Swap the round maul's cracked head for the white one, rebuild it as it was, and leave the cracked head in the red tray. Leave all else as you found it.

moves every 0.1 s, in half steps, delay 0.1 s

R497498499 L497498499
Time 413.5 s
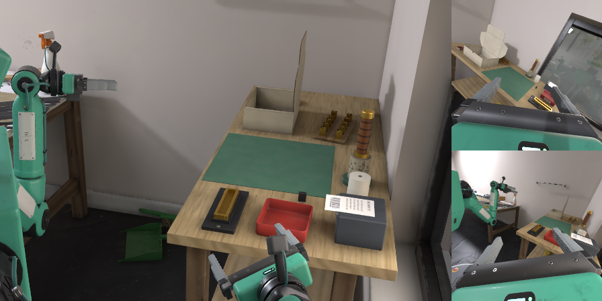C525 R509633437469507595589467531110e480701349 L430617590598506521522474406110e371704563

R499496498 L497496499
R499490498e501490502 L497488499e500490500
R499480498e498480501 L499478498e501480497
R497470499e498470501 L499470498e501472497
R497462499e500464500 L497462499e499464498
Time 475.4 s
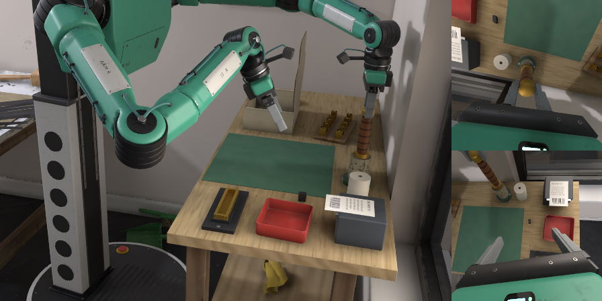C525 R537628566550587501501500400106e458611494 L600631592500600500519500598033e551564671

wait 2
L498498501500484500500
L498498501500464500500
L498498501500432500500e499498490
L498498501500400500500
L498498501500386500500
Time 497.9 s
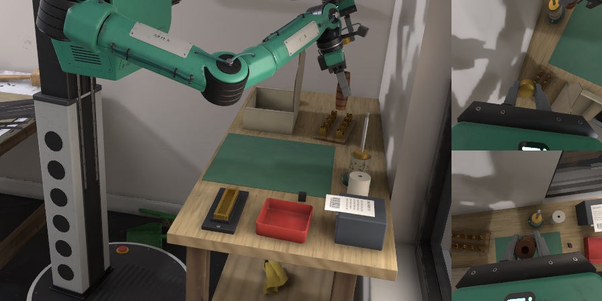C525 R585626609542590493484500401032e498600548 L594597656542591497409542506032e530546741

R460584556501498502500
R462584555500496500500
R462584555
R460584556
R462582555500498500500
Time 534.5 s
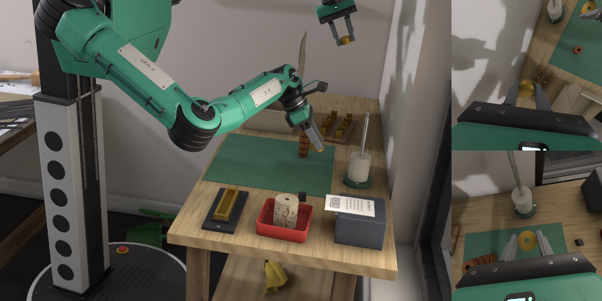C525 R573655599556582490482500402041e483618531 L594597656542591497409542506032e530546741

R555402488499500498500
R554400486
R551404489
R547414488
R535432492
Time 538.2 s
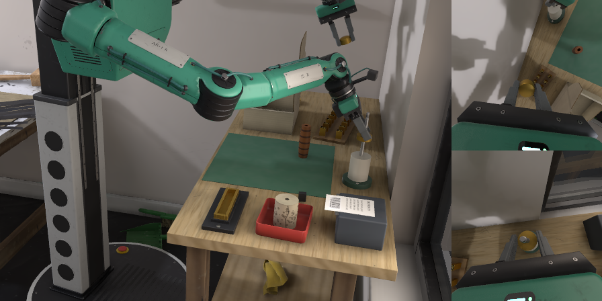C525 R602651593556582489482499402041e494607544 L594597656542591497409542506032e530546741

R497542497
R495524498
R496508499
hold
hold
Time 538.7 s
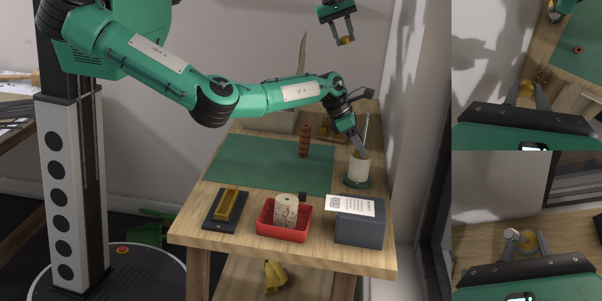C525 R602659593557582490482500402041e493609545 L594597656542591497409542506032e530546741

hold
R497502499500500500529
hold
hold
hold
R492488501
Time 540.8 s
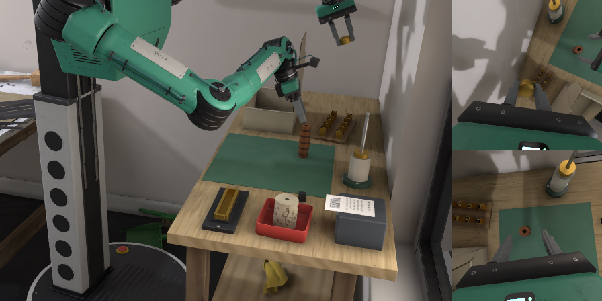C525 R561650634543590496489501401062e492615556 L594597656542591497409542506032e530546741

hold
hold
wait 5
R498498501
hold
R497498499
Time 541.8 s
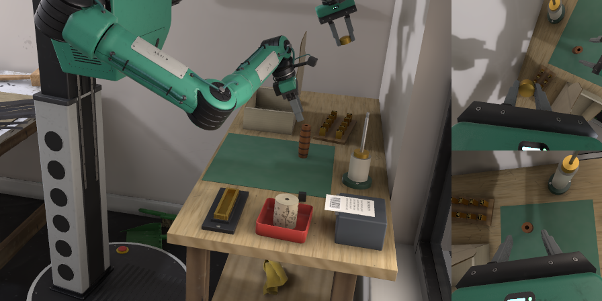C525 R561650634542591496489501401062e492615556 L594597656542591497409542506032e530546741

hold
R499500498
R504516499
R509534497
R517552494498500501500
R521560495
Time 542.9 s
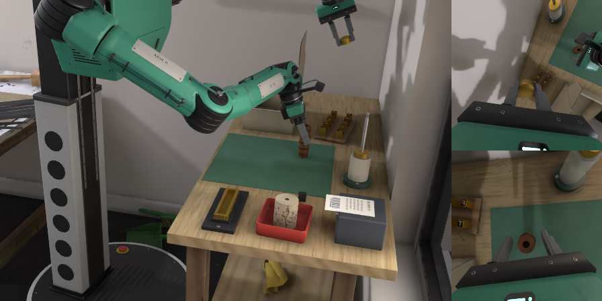C525 R569670633541591494488499401062e490620561 L594597656542591497409542506032e530546741

hold
hold
R497496499500500500460
R499498498500500500460
R497498499500500500460
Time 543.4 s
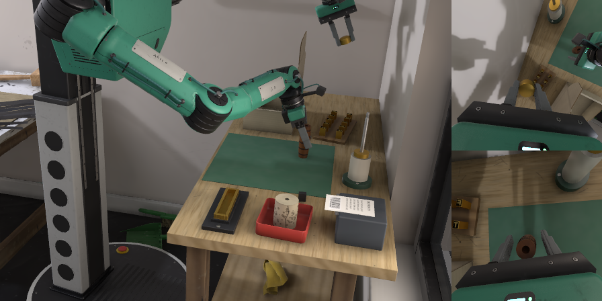C525 R569671633541591495488499401039e489620561 L594597656542591497409542506032e530546741

R497498499500500500468
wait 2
R497480499
R499458498
R503434490
R508420480
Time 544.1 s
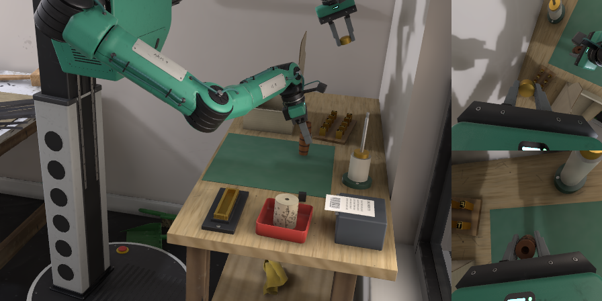C525 R570666633541591495488499401032e491617560 L594597656542591497409542506032e530546741

R517412463500502500500
R524414447
R531418437500504500500
R533418436
R534418433499504498500
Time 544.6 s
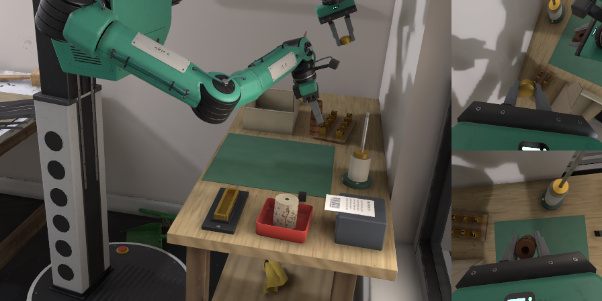C525 R576644621541591494486499401032e495607551 L594597656542591497409542506032e530546741

R534418433
R534420433500502500500
R532420434502502499500
R531422437500504500500
R527428442
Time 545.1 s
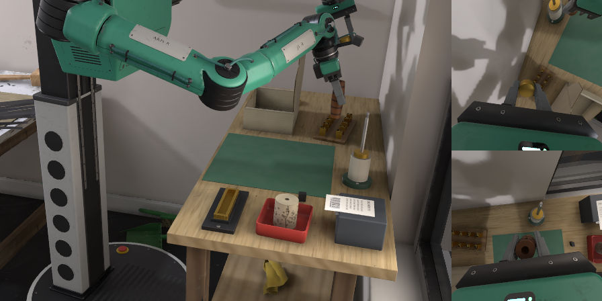C525 R586624604541591493484500401032e498595543 L594597656542591497409542506032e530546741

R521444455500502500500
R512462468
R505482484
hold
hold
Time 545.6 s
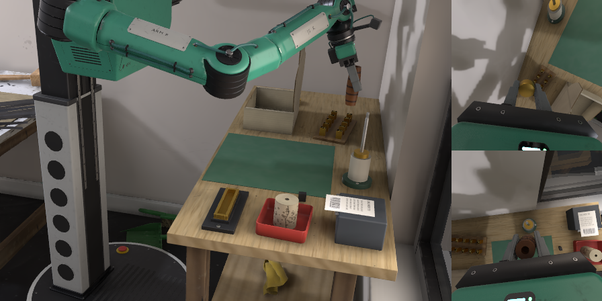C525 R591613595541591493483500401032e499590541 L594597656542591497409542506032e530546741

R496496501
hold
hold
hold
R515498495
R533498491
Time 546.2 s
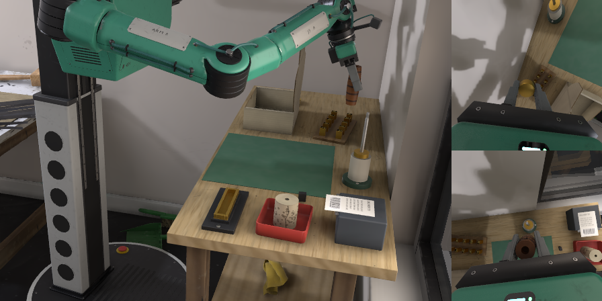C525 R591613595541591493483500401032e500589542 L594597656542591497409542506032e530546741

R549500490
R551504489
R535512490
R513520495
R499524496
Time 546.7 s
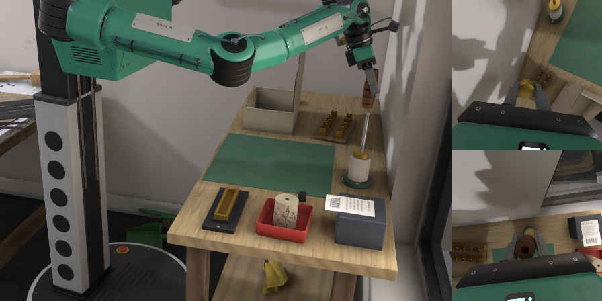C525 R603616593540591493483499401032e502586548 L595597656542591497409542506032e530546741

R495520498
R496512499
hold
hold
hold
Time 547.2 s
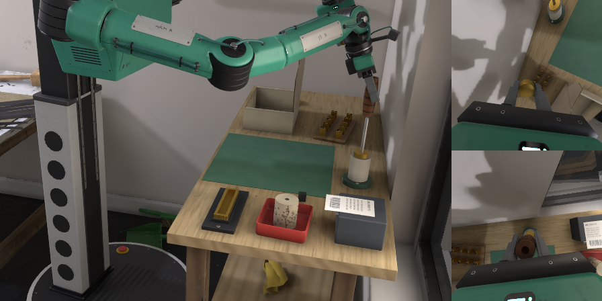C525 R603620593541591493483500401032e501588548 L594597656542591497409542506032e530546741

hold
hold
R495496498
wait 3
R495512498
R495530498
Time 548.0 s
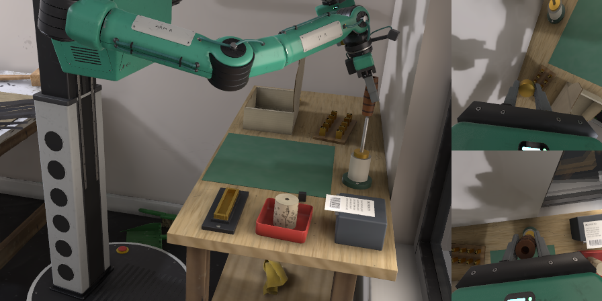C525 R602620593541591493483500401032e501588548 L594597656542591497409542506032e530546741

R497550497
R497564497
R497574499
R495574498
R495566498
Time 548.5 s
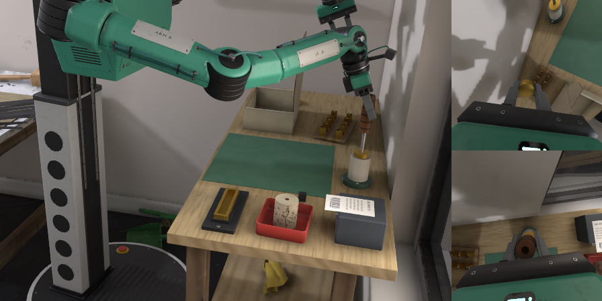C525 R603636593541591493483500401032e499597549 L594597656542591497409542506032e530546741

R495554498
R495538498
R495522498
R496508499
hold
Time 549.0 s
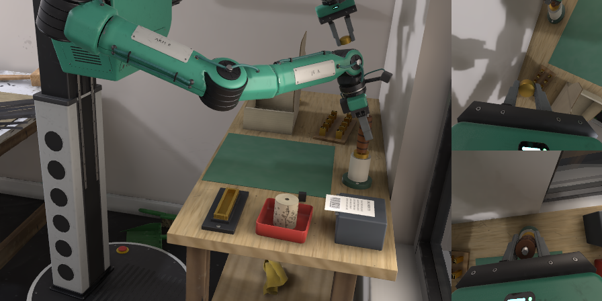C525 R603647593541591493483500401032e498601550 L594597656542591497409542506032e530546741

hold
R497498499500500500500
hold
hold
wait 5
R496496499500500500529
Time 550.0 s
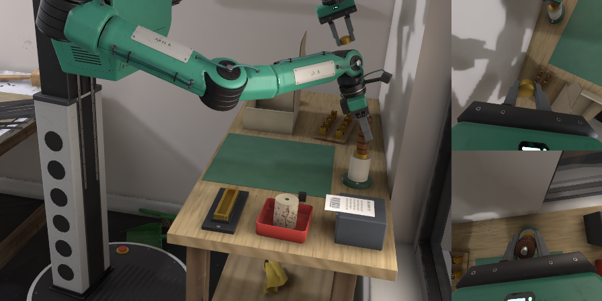C525 R603647593541591493483500401032e498601550 L594597656542591497409542506032e530546741

hold
R497498499
hold
hold
R485494501
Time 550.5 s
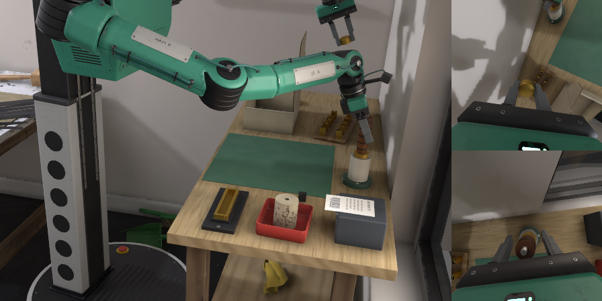C525 R603647593541591493483500401061e498601551 L594597656542591497409542506032e530546741

R471490501
R451484504 L498502488501498502500
R432476504 L499508473500496506500
R418472501 L502518451499494511500
R411472492 L507530432499490515500
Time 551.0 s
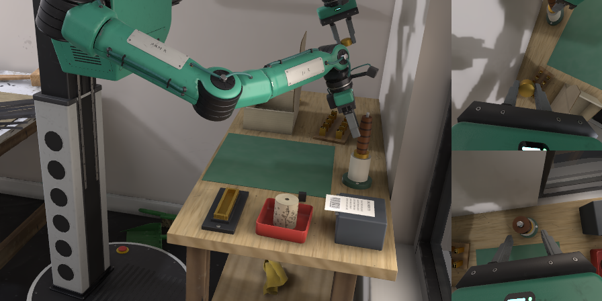C525 R591644594542591493483500401061e495604543 L595599652539592498408539504032e531546739

R408470483 L510538416498488520500
R405470475 L511540409499486522500e550502398
R406468471 L511540408499486522500
R403468470 L509540408497486522500
R402468468 L509542408497486522500
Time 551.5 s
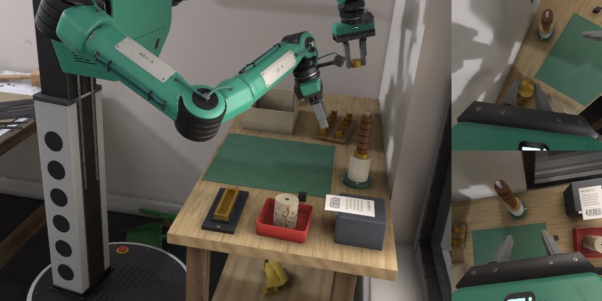C525 R565635588542591493483500401061e484610522 L599611627518598500402518491032e546548710

R405468469 L511540408499486522500
R409470470 L508538411498488520500e523528387
R412472471 L503536416497490516500
R426476476 L497530429499494511500
R448482484 L490526440500496506500
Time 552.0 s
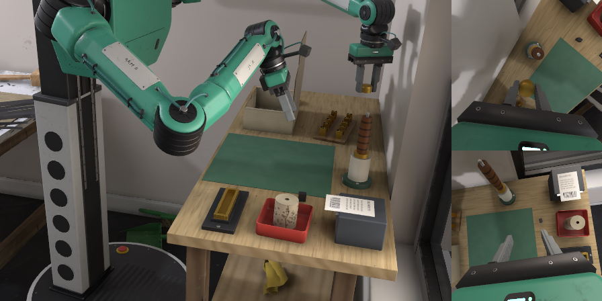C525 R543628580542591493483500401061e474611509 L601622605501600500402501481032e551555684

R470490493e492486482 L488522453
L490516463
R496496501 L492508477
L495502491
hold
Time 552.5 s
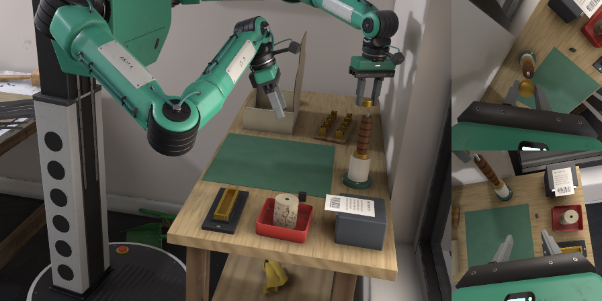C525 R539627579541591493483500401061e473610507 L599626596500600500402500480032e551558676

R498498501
hold
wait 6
L499498503
R499500503
L497498503
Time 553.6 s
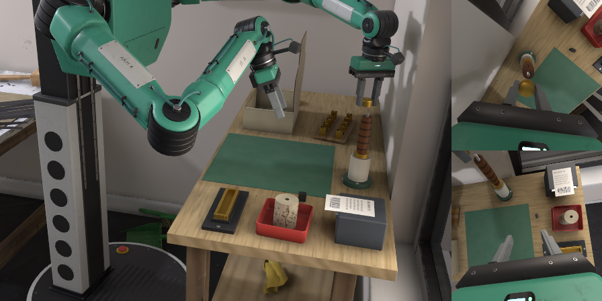C525 R539627579541591493483500401061e473610507 L599626596500600500402500481032e551558677

hold
hold
L497496497
L498496488
L499498479
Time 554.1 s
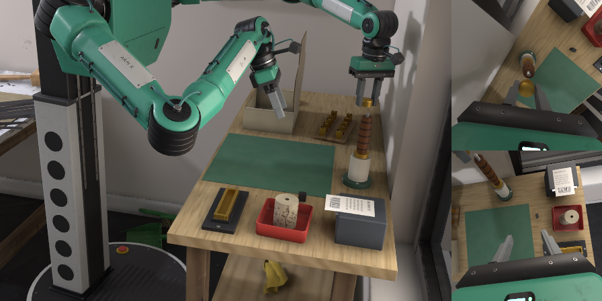C525 R539627579541591493483500401061e473610507 L599626596500600500402500480032e551559676

L500502477
L501506478
L500508487
L499510496
L496512501
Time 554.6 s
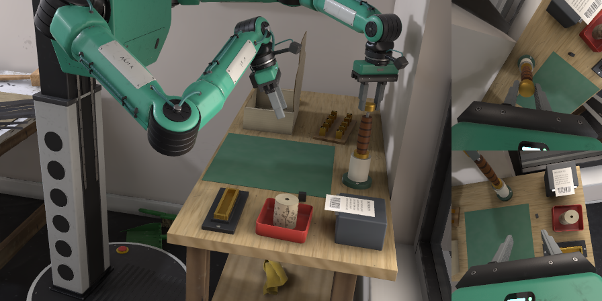C525 R539627579541591493483500401061e473610507 L600628591500600500402500481032e551560671

L496512501
hold
hold
hold
L498500501
L498506501500504500500
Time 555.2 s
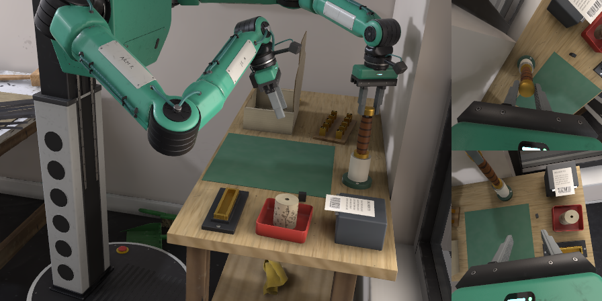C525 R539627579541591493483500401061e473610507 L600630591500600500402500481032e551562671

L496504501500516500500
L496500501498534501500e499500492
L496498501498568501500
L498498501498598501500
L498498501500612500500
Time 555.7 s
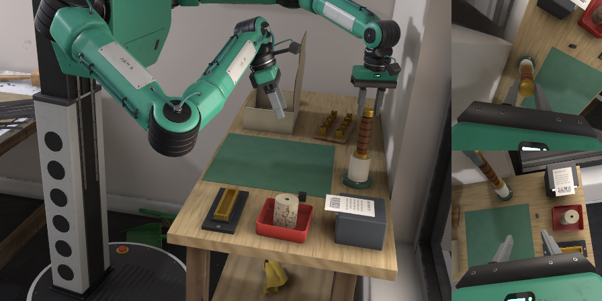C525 R539627579541591493483500401061e474610507 L600631591500600500402500518032e551563671

L498498501498614501500e499510492
L496498501498614501500
L498498501498614501500e499504490
L497498499497614499500
L497498499497614499500
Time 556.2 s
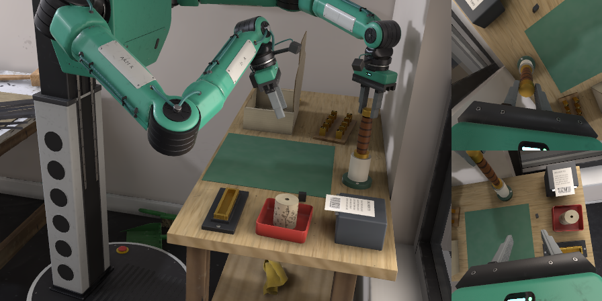C525 R539627579541591493483500401061e473610507 L600631591499600500465499594032e551564671

L497498499497614499500e500508494
L497498499497614499500
L497498499497616499500
L497498499498614501500e501508496
L497498499498614501500
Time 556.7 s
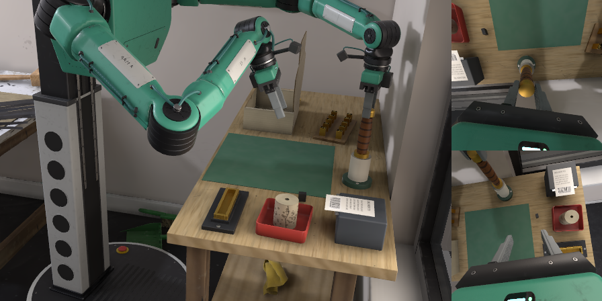C525 R539627579541591493483500401061e473610507 L600631591500600501564499577032e551565671

L497498499498614501500e500506494
L496498501498614501500
L496498501498614501500e502506493
L496498499498616501500
L497498499498616501500
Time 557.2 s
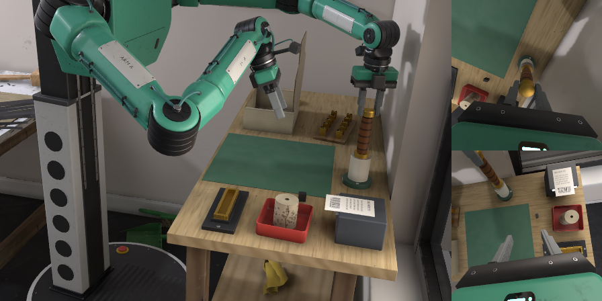C525 R539627579541591493483500401061e473610507 L600631591501600500599499483032e551566672

L497498499498614501500e501506489
L498498501500610500508
L496498501500584500500
L496498501500550500510
L498498501500510500500
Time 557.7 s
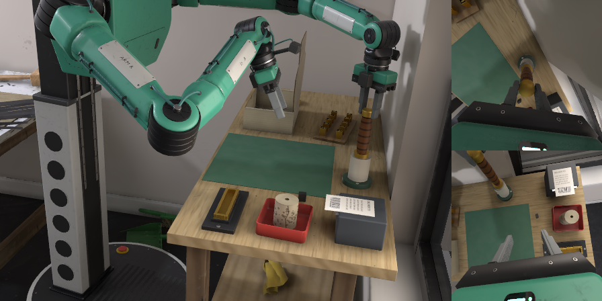C525 R539627579541591493483500401061e473610507 L600631591500600500548500412042e551567671

L498498501500474500500
L498498501500432500500e499496492
L496498501500402500500
L496496501502388499500
L498498501502386499500e499500490
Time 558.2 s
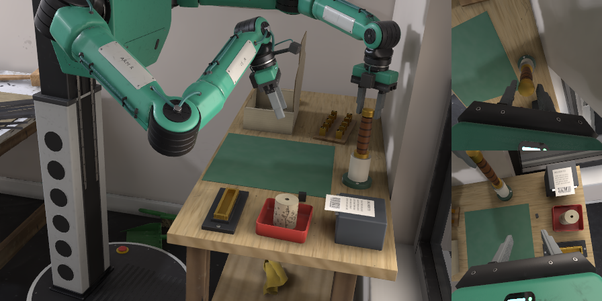C525 R539627579541591493483500401061e474610507 L600631591500600500584500446042e551566671

L498498501502386499500
L498498501500386500500
Re500498500 L496500501500386500500e499500492
L496498501500386500500
L497496499502386499500
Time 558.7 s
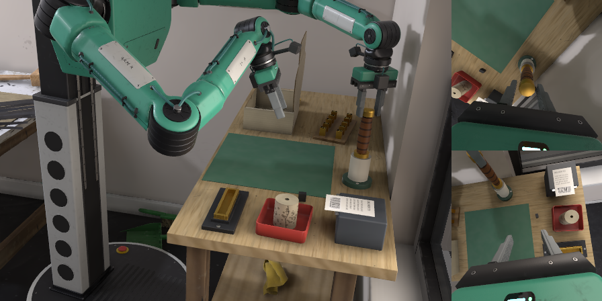C525 R539627579541591493483500401061e473609507 L600632591500600500589500546042e551565671

Re499500498 L498498501500386500500e499500490
L498498501500386500500
L496498501500386500500
L496498501500384500500e499498490
L496498501500386500500
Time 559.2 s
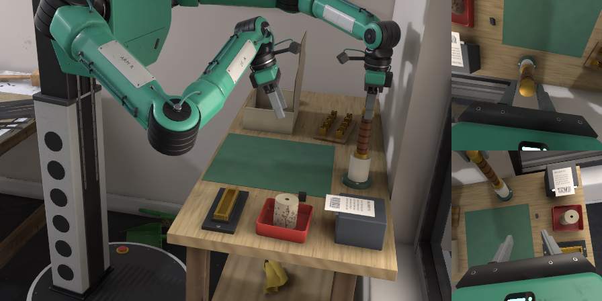C525 R539627579541591493483500401061e473609507 L600632591500600500504500600042e551565671

L498496501500386500500
L496498501501386502500e499500490
L498498501502386499500
L498496501502386499500
L496498501500386500500e499494492
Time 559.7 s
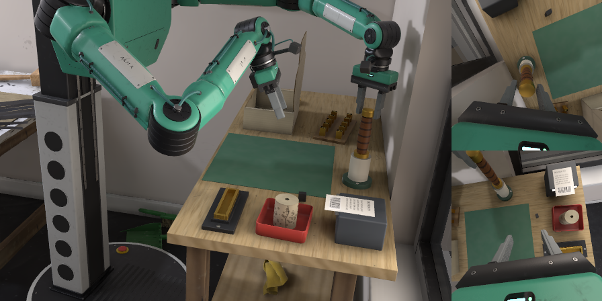C525 R539627579541591493483500401061e474610507 L600631591500600500416500554042e551563671

L496498501500390500500
L498496501500416500500
L498498501500446500500
L498500501500474500500
hold
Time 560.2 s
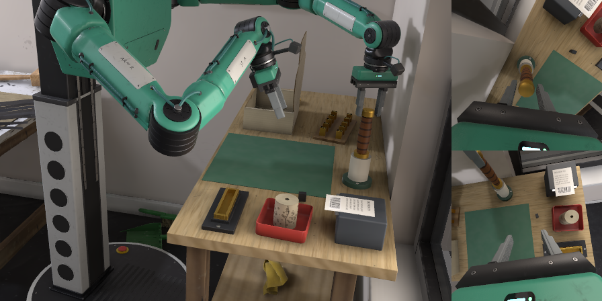C525 R539627579541591493483500401061e474610507 L600632591500600499402500482042e551562671

hold
L496496501500502500481
hold
hold
hold
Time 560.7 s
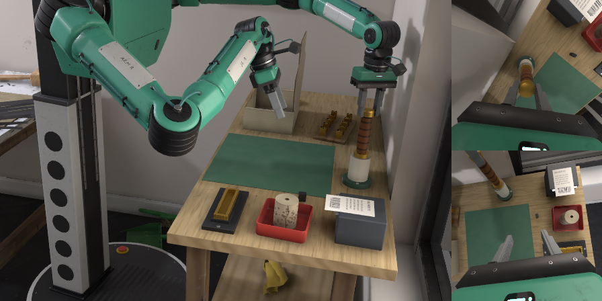C525 R539627579541591493483500401061e474610507 L600631591499600499402499481033e551562671

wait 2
L498498501500514500500
L498498501499536498500
L498498501499568498500e499504492
L498498501499598498500
L498498501500612500500
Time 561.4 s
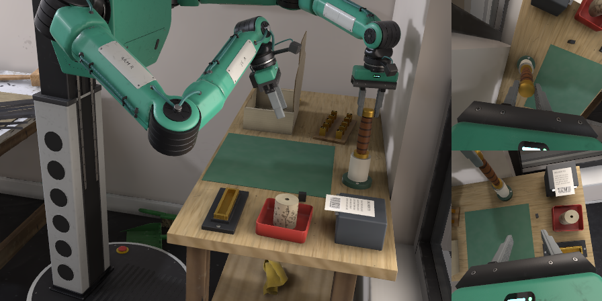C525 R539627579541591493483500401061e474609507 L600631591500600500404500527033e551563671

L498498501498614501500e499506490
L498498501497614499500
L498498501497614499500
L498498501497614499500
L498498501497614499500e501504491
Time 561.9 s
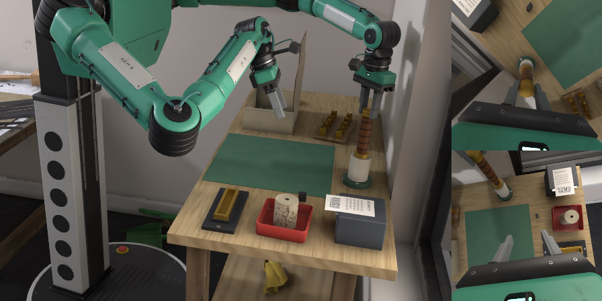C525 R539627579541591493483500401061e474610507 L600631591499600500475499597033e551565671

L497498499497616499500
L497498499497616499500
L496498499498614501500
L497498499498614501500e500508494
L497498499498614501500
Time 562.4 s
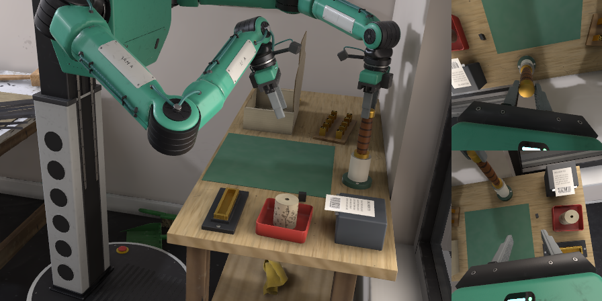C525 R539627579541591493483500401061e473609507 L600632591500600501571500570033e551565671

L496498499498614501500e500504494
L496498499498614501500
L497498499498614501500
L498498501498616501500e500504494
L498498501498616501500
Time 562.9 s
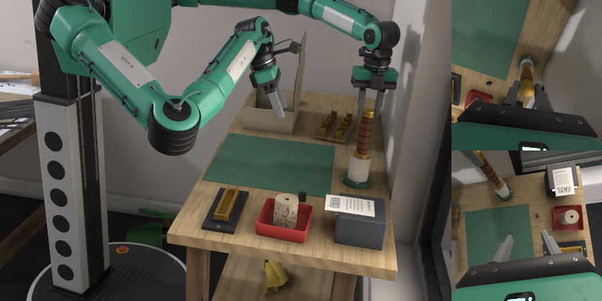C525 R539627579541591493483500401061e473609507 L600632591500600500596500473033e551566671

L496498501500614500500
L497498499500608500507e497504492
L497498499498582501500
L497498499498550501510
L496498501499510498500
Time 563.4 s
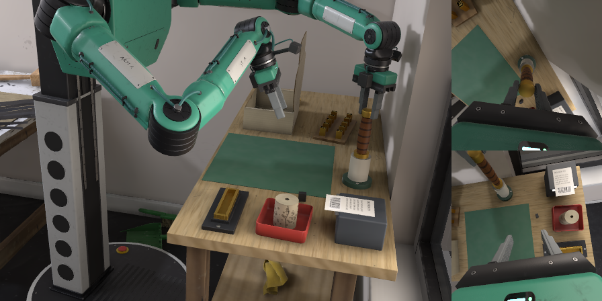C525 R539627579541591493483500401061e474610507 L600632591500600500546500411043e551567671

L497498503499474498500
L498498501500434500500
L498498501500402500500e500498487
L496498501502388499500
L496496501502386499500
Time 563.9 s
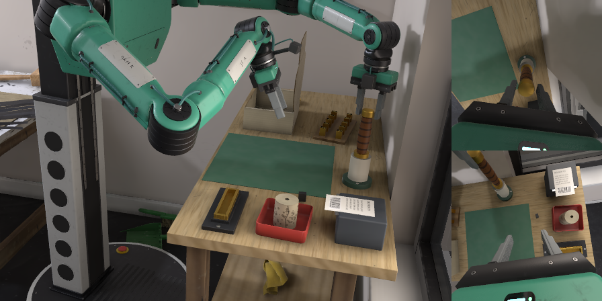C525 R539627579541591493483500401061e473609507 L600632591501600500590500456043e551566671

L496498501500386500500e501504489
L498498501500386500500
L498498501500386500500e501498489
L498498501500384500500
L498496501500386500500
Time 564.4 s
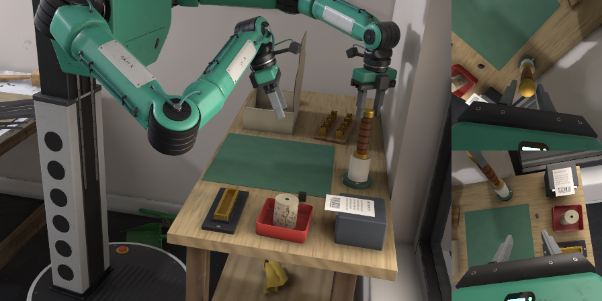C525 R539627579541591493483500401061e473609507 L600632591500600500583500556043e551565671

Re499500498 L496498501500386500500e499498490
L496498501502386499500
L498498501500386500500
L498498501500386500500e499502490
L498498501500386500500
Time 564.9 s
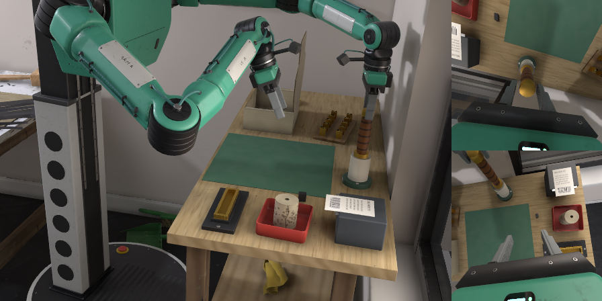C525 R539627579541591493483500401061e473609507 L600632591500600500494500600043e551565671

L496496499500386500500e499494490
L496498501500386500500
L498496501500386500500
Re500500500 L498498501500384500500e499500490
L496498501500384500500
